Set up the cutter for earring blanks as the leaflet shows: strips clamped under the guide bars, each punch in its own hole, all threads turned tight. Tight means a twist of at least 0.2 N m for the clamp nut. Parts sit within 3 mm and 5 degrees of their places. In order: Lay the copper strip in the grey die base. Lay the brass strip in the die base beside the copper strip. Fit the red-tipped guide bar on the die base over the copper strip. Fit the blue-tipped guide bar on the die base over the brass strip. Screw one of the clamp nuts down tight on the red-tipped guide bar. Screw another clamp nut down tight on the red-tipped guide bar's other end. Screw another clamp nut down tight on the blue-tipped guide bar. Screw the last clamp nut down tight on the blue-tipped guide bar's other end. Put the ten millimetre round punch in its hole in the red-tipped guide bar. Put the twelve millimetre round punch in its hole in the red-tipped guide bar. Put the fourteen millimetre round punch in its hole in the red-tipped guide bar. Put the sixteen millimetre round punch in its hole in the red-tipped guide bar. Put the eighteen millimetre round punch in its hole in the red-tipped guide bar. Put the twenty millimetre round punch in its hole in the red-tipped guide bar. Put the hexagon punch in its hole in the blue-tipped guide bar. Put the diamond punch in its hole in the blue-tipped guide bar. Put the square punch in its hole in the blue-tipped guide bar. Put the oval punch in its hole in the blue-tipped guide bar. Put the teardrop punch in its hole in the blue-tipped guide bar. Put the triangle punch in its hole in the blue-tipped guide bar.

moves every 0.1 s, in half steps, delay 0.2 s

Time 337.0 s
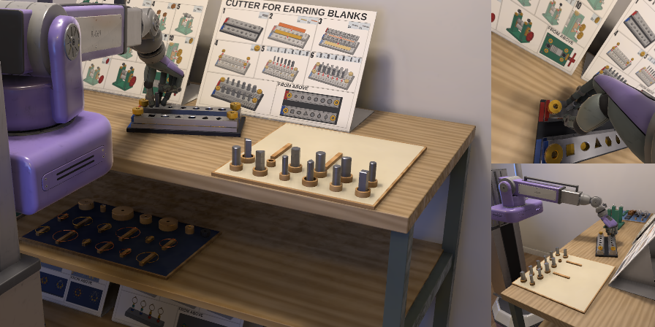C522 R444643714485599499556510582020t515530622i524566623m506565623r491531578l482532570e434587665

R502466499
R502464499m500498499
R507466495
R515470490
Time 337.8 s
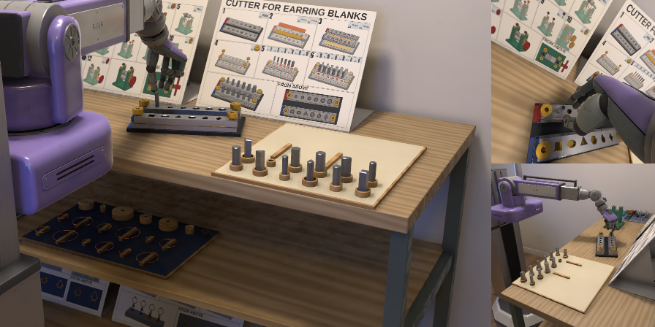C522 R447633713485599499555509583020t515530622i524565623m506565623r491531578l482532570e437579663

R629500421500478494500
R626500416500478494500
R622502409502478495500
R614504401502476495500
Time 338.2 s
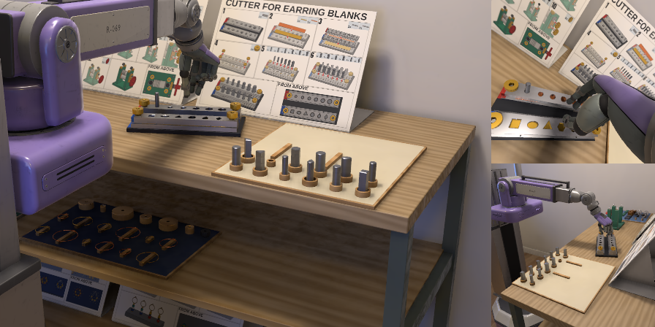C522 R469633701488599498544507590020t515530622i524565623m506565623r491531578l482532570e456579652

R603504395502476493500
R594504387502476493500
R584504378500476494500
R575504371500476496500
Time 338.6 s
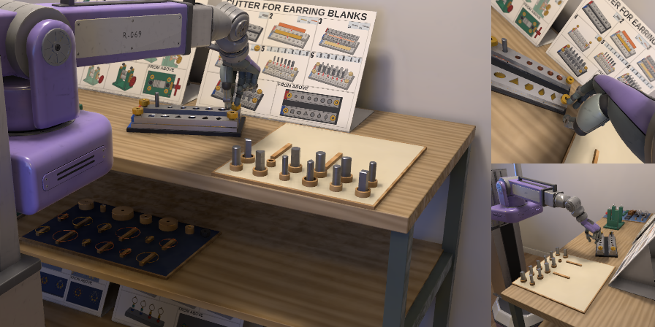C522 R492634682492600498529504596020t515530622i524565623m506565623r491531578l482532570e476580635

R566504364502476495500
R558504358502478495500
R548504356500478496500
R541504360500478496500
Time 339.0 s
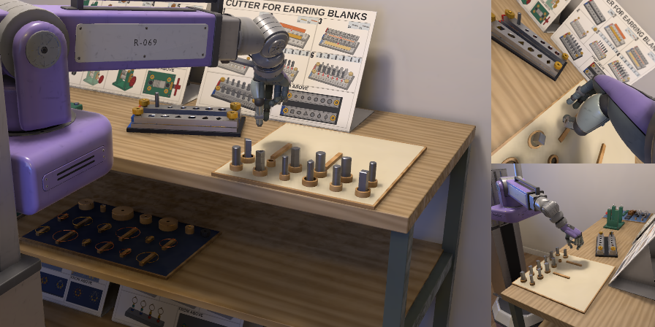C522 R508635656496600499513501599020t515530622i524565623m506565623r491531578l482532570e490581613

R531504379500482496500
R523504408499486496500
R514502441497490499500
R508502469
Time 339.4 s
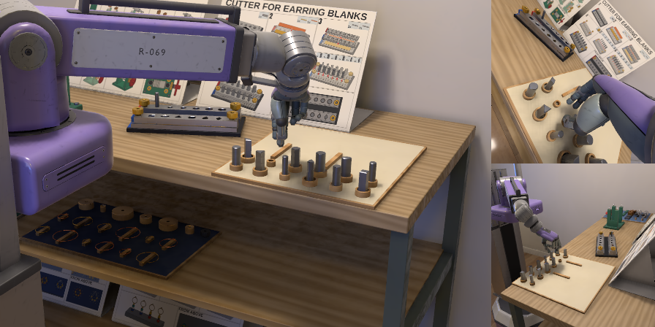C522 R516636629499600502498498600020t515530622i524565623m506565623r491531578l482532570e498583590

hold
hold
hold
R500498500
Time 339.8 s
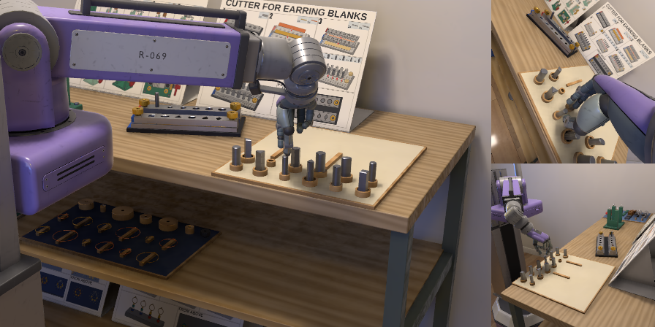C522 R518636621500600501494499600020t515530622i524565623m506565623r491531578l482532570e501583584

hold
R500498500
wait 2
R498506501
R499514503
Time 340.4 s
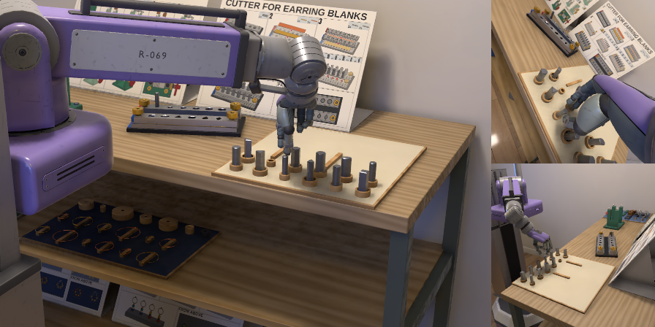C522 R519636621500600500494500600020t515530622i524565623m506565623r491531578l482532570e501583584

R499522503
R500528500
R500528500
R500524500
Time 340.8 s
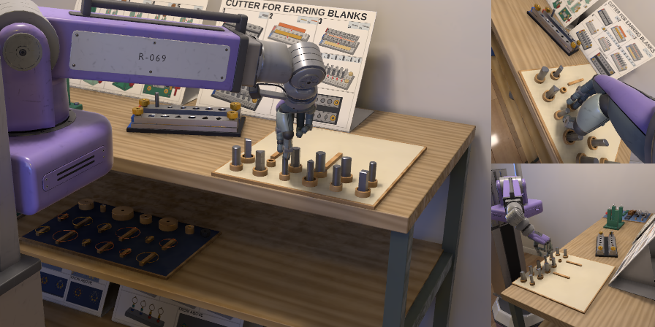C522 R518640621500600500494500600020t515530622i524565623m506565623r491531578l482532570e501585585

R498518501
R500512500
hold
hold
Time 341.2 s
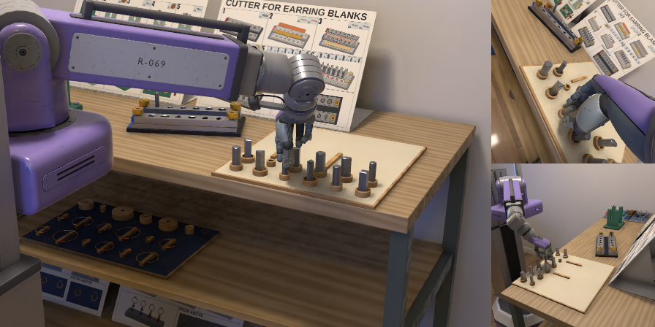C522 R518644621500600500494500600020t515530622i524565623m506565623r491531578l482532570e501589585

hold
Rt500504500i500497500m500497500
Rt500506500i500496500m500496501
Ri500495500
Rt500505500i500496499m500495500
Rt500504500i500495499m500494500
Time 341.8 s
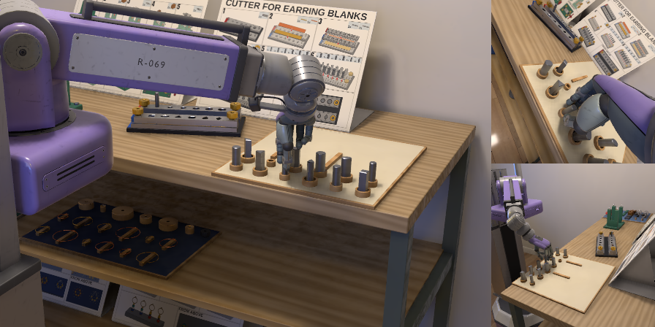C522 R518645621500600500494500600015t515533622i524563623m506563623r491531578l482532570e501589585

Rt500505500m500494500
Rt500501500i500499500m500494500
Rt500504498i499502500m500498498
Rt501508497i499499500m500497498r500499497l501500498
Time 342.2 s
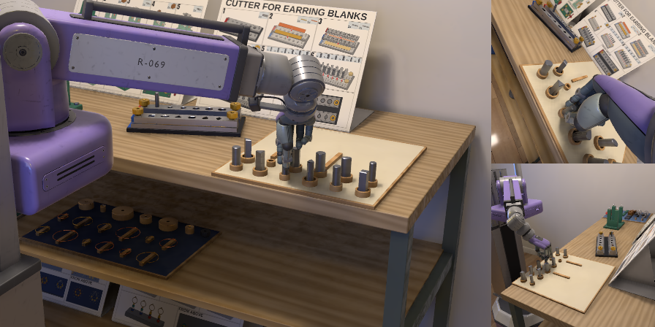C522 R518645621500600500494500600005t515537623i524558622m506557624r491531578l482532570e501589585

Rt501507497i499499500m500498498r500499496l502499496
Rt500506498i500497499m500496498r500499496
Rr500499496l501499496
Rm500496499r500499496
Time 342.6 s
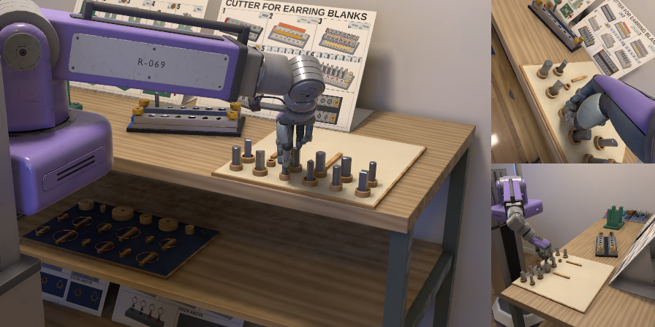C522 R518645621500600500494500600004t515538622i523559622m506557623r492531576l482532568e501589585

R499496498r500499496l501500497
R499492498
R500488500r500500497
R500482500
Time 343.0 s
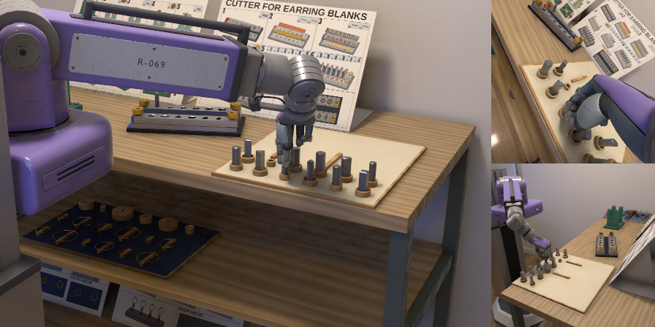C522 R518645621500600500494500600004t515538622i524559622m506556623r492529572l483531564e501589585

R498474501
R497468499
R499464498
R500468500
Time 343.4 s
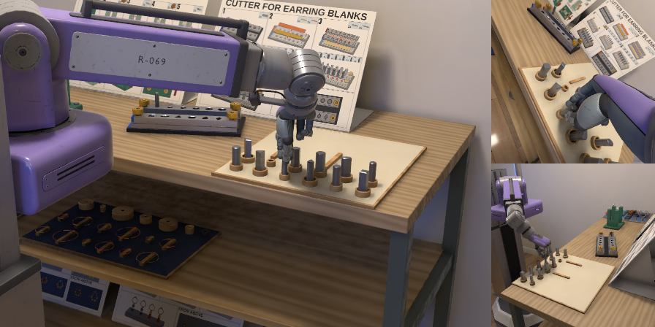C522 R518641621500600500494500600004t515538622i524559622m506556623r492529570l483531562e501587585

R500478500
R500486500
hold
hold
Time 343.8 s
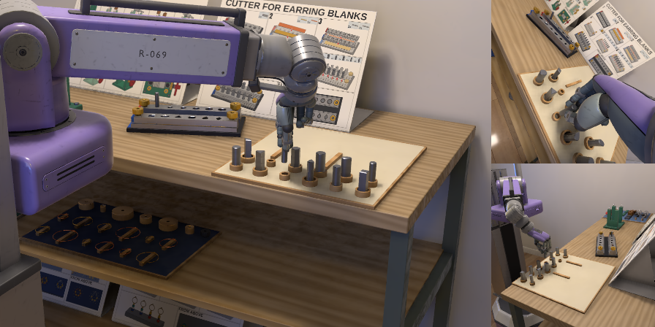C522 R518635621500600500494500600004t515538622i524559622m506556623r492529570l483531562e500582585

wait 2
R497498503
R495498510
R487500528500498500500
R478500549
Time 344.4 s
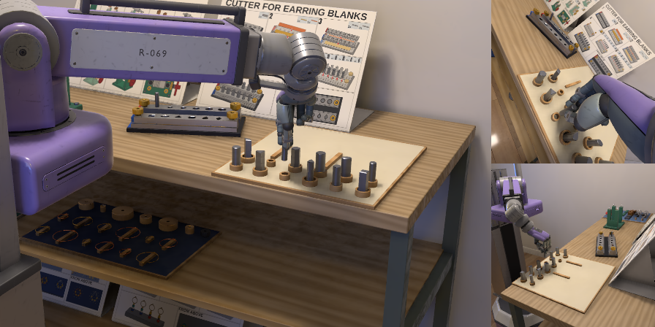C522 R518634621500600500494500600004t515538622i524559622m506556623r492529570l483531562e500581585

R464500575500498500500
R456498594499496498500
R446498606t499506498m499495498r500500497
R443498609502496499500t499507498l500500499
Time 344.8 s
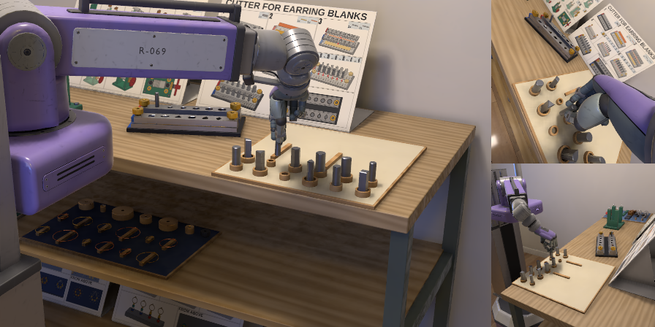C522 R514635631500600500493500600004t515538622i524559622m506556623r492529570l483531562e498581592

R438500613r500500496l501500498
R437500609503496501500
R432498609503496501500i499497500r500500497l501500499
R433498605503496501500r500500497
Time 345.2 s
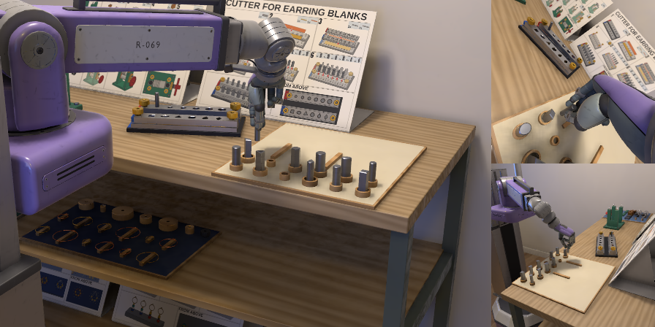C522 R503635653501600499490501600003t515539622i524559622m506556623r492529569l483531561e490581611

R427498602
R422498600502496499500
R419498597
R418498593503496501500
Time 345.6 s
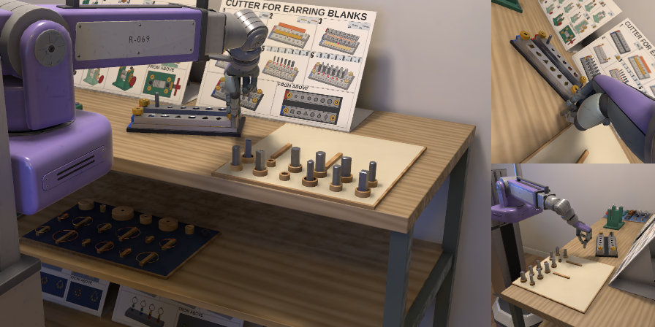C522 R489635674500600499488501599003t515539622i524559622m506555623r492529567l483531559e480581629

R414498590503496501500
R412498589503496501500
R412498585503496501500
R416498579
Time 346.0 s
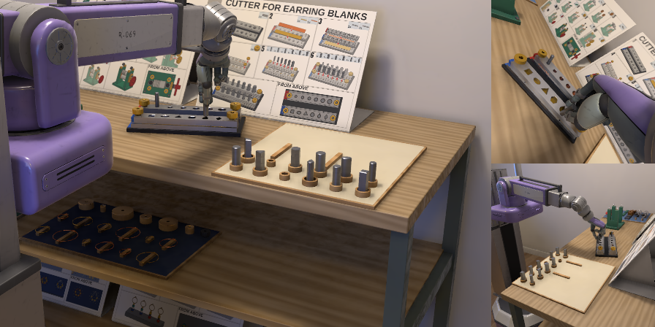C522 R473635694501600499485501599003t515539622i524559622m506555623r492529566l483531559e467582646

R430498565503498501500
R446498550503498501500
R468502529
R483506513t499505498r499500498
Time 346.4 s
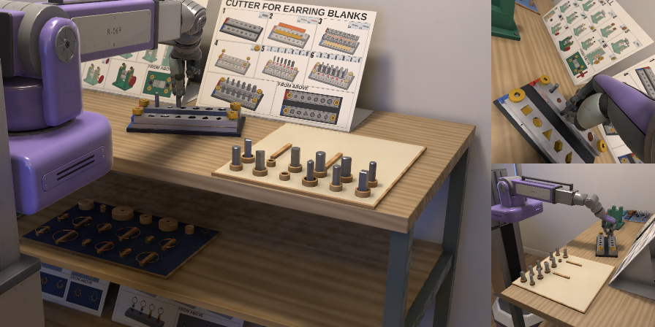C522 R456635710501600500483501599003t515539622i524559622m506555623r492529566l483531559e455582660

Rt499504498m501497498r499500500l500500502
Ri500498499
Rr500500501l501500503
hold
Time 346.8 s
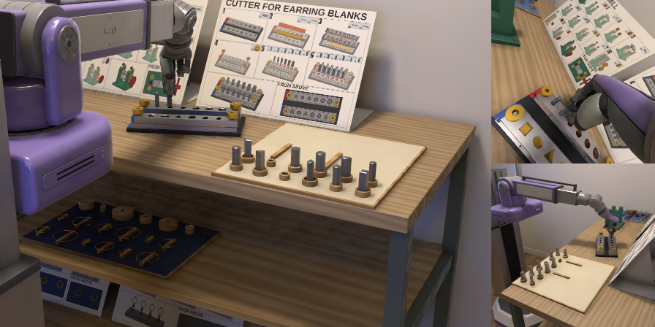C522 R452636714500600500483500598003t515538622i524558622m506555623r492529566l483531559e452583664

hold
hold
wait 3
R502498499500488500500
R503498501500476500500
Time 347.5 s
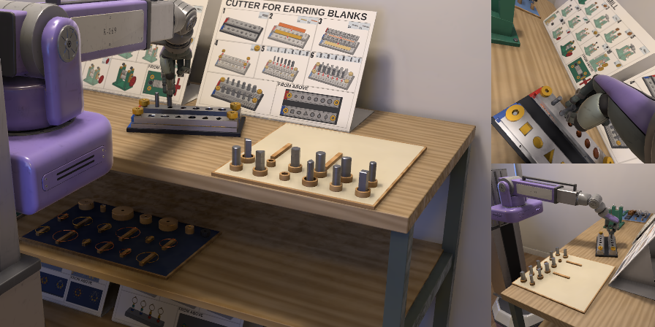C522 R452636714500600500483500598004t515538622i524558622m507555623r492529569l483531561e452583664

R503500501501474502500
R503500501501480502500
R502500499501488502500
R502502499
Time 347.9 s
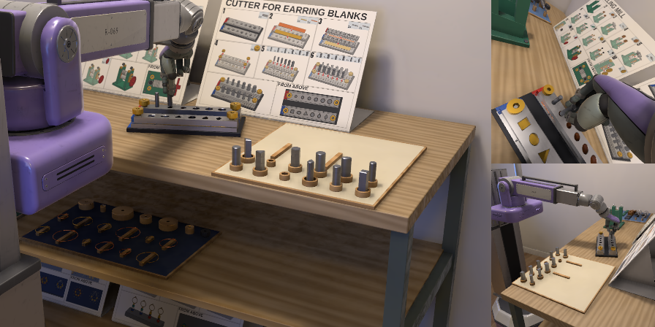C522 R452637715500600500469500595004t515538622i524558622m507555623r492529569l483531561e455583665

R501502497501508502500
R501502497500520500500t500505499r499500500
R499500496500526500500
R499500496500528500500
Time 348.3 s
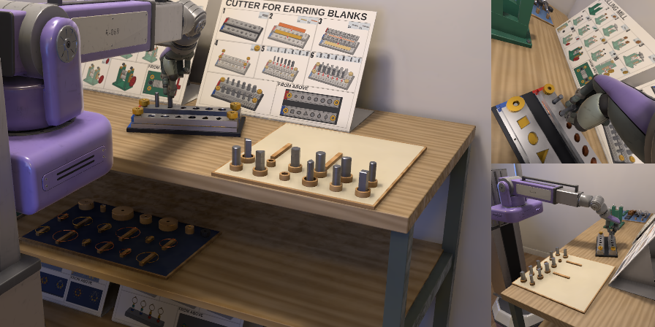C522 R452637715499600501469499595004t515538622i524558622m507555623r492529569l483531561e456584666

R501500497500530500500
R501500497502530499500
R499500498502526499500
R499500498502522499500
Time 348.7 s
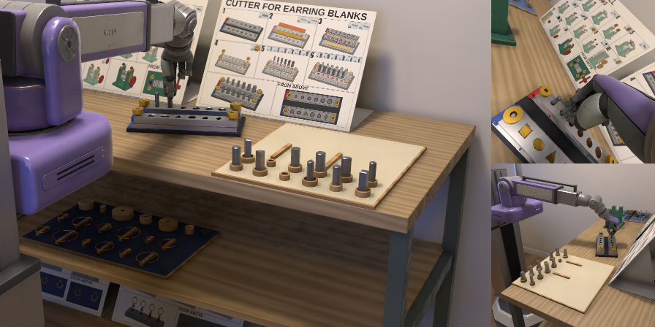C522 R452638715499600501489499599004t515538622i524558622m507555623r492529569l483531561e452584664

hold
hold
R501498497
hold
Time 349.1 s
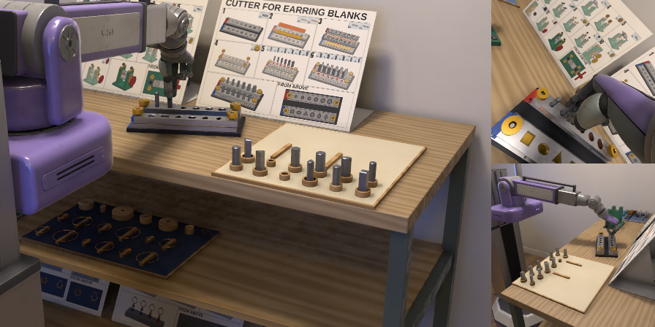C522 R452638715499600502501498600004t515538622i524558622m507555623r492529569l483531561e448585662

Rt501506498m499498499
R501500497500498500500
R501504497500492500500
R501506497500486500500
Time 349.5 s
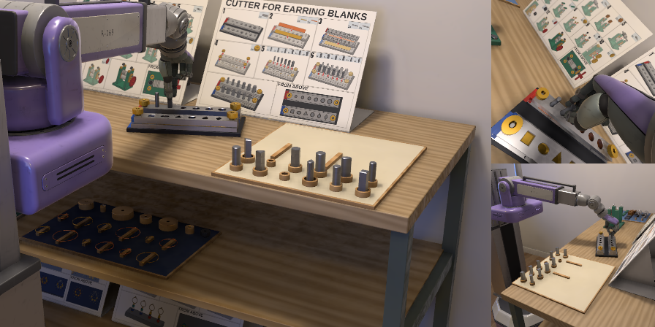C522 R452638715500600502501498600003t515538622i524558622m506556623r492529569l483531561e448585662

R502508499500482500500
R502506499500484500500
R501506497500486500500
hold
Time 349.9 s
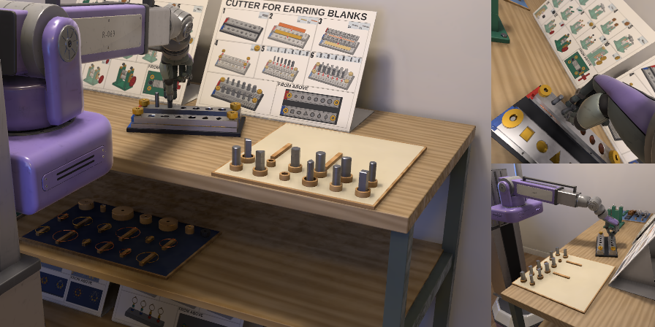C522 R452640715500600501491499600003t515538622i524559622m506556623r492529569l483531561e450586663

R501500497500496500500r500500498
Ri499497499
hold
Rt500506498i499496499m500497499r500500498l501500500
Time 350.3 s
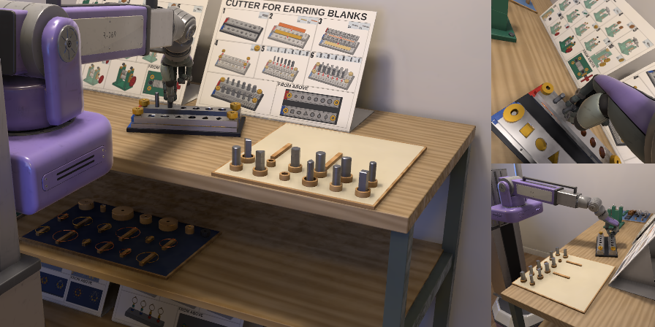C522 R452641715500600501486499599003t515538622i524559622m506556623r492529569l483531561e451587663

hold
Rt500505498i499497499m500498499
Rt500502500i500499500m500499500r500500499l500500501
Rt500499500i500501500m500501500r500500501
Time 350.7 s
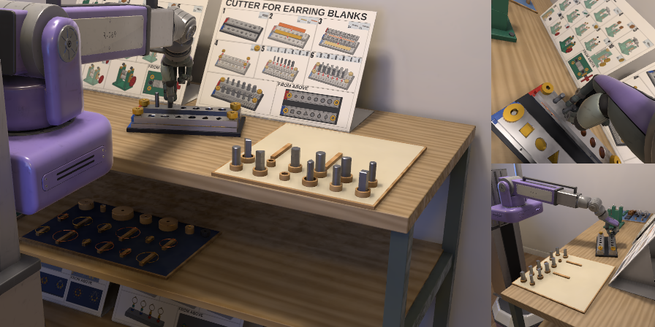C522 R452641715500600501486499599003t515539622i524559622m506555623r492529569l483530561e451587664

hold
Rt500499500i500501500m500501500
Rt500499500i500501500m500501500
Rt500497500i500503500m500504500r500500499
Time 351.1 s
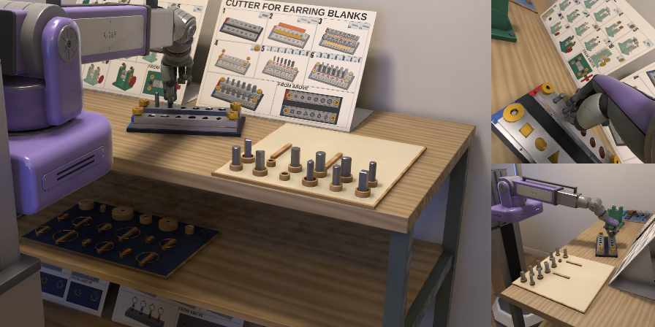C522 R452641715500600501486499599006t515537622i524560622m506557623r492529570l483530562e451587664

Rt500496500i500505500m500505500
Rt500496500i500503500r499500500
Rt500496500i500503500m500504500r499501503l500501502
Rl500501504
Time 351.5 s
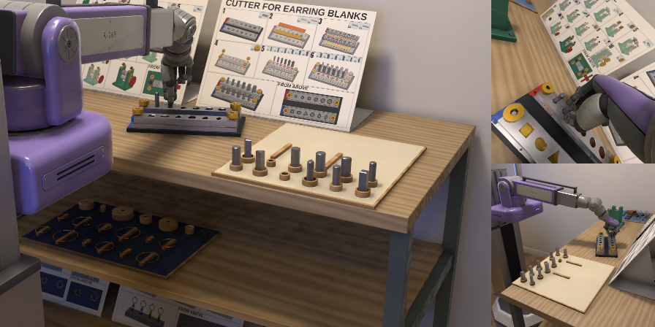C522 R452641715500600501486499599013t515534623i524564623m506561623r492529569l483530562e451587664

Rr500501503l500501505
Rr500501503l500501504
Ri500499501r500501503l500501504
Ri500498501r500501503
hold
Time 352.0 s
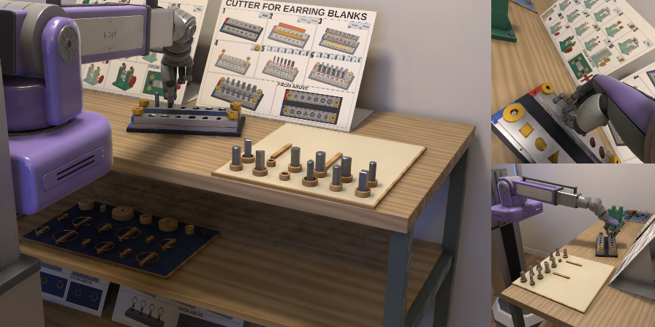C522 R452641715500600501486499599018t515531622i524566623m506564623r492530574l482531566e451587664

Rr500500502l500501502
hold
R499496498t500498500i500502500m501503500l500500502
R499492498
R501486497i500502500m500502500
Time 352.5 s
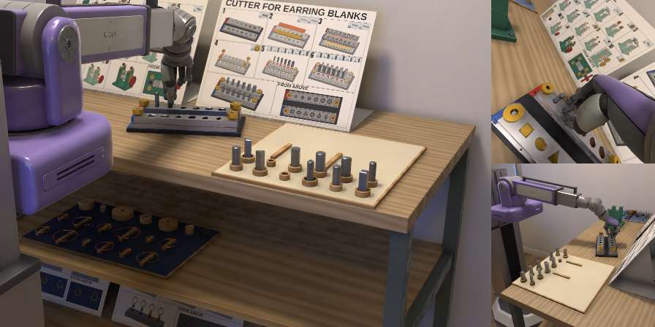C522 R452641715500600501486499599018t515531622i524564623m506564623r492531578l482533570e451587664

R501478497
R503466497
R506454493
R517454483
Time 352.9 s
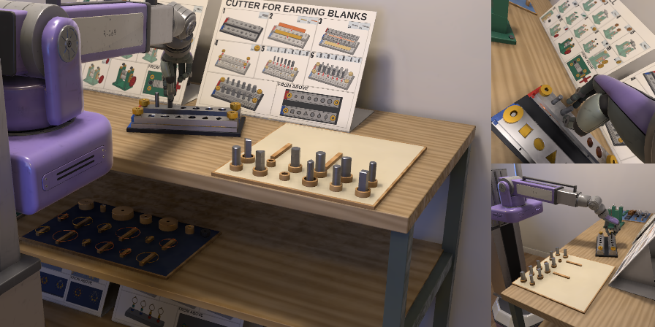C522 R452638715500600501486499599022t515529622i524566623m506567623r492531578l482532571e451585663

R535468468500498500500
R557486446
R579494427498496501500
R596498410498494501500
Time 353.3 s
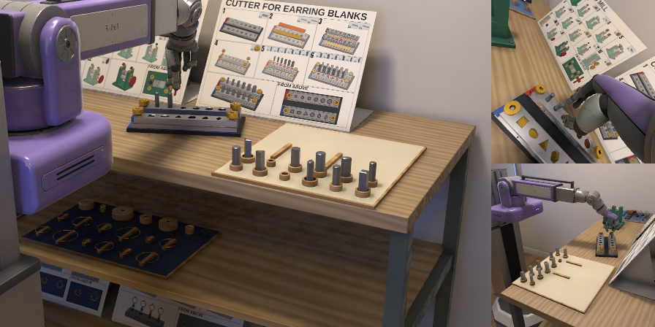C522 R457631710500600501485499599022t515529622i524566623m506567623r492531578l482532571e454579660

R606500402500494500500
R607502400500496500500
R611502398499496498500
R611504398497494499500
